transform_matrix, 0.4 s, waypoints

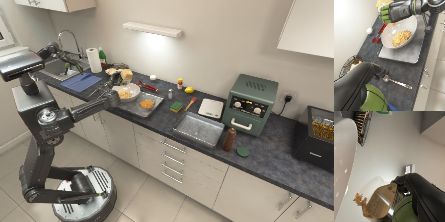R 608 135 188, 98 -13 -18, 18 92 35, 73, tips 16 4 125, 21 91 126, 4 91 126, -13 91 122, -28 87 110. L 314 379 238, -14 4 -99, -94 31 14, 96, tips 15 12 123, 21 -106 124, 4 -106 125, -13 -107 122, -28 -104 102. Base. Camera 63 -1079 911, 49 60 -63, 77 -63 1
right matrix: -0.121 0.181 0.976 0.608 0.370 0.921 -0.125 0.135 -0.921 0.346 -0.178 0.188; gripper: 0.073; thumb: 0.016 0.004 0.125; index: 0.021 0.091 0.126; middle: 0.004 0.091 0.126; ring: -0.013 0.091 0.122; little: -0.028 0.087 0.110
left matrix: -0.315 -0.939 -0.137 0.314 -0.949 0.312 0.043 0.379 0.002 0.144 -0.990 0.238; gripper: 0.096; thumb: 0.015 0.012 0.123; index: 0.021 -0.106 0.124; middle: 0.004 -0.106 0.125; ring: -0.013 -0.107 0.122; little: -0.028 -0.104 0.102
base: 0.000 0.000 0.000

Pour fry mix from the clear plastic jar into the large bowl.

right matrix: -0.121 0.181 0.976 0.608 0.370 0.921 -0.125 0.135 -0.921 0.346 -0.179 0.188; gripper: 0.058; thumb: 0.017 0.037 0.120; index: 0.021 0.073 0.125; middle: 0.005 0.081 0.125; ring: -0.013 0.088 0.122
left matrix: -0.315 -0.939 -0.137 0.314 -0.949 0.312 0.044 0.379 0.001 0.144 -0.990 0.238
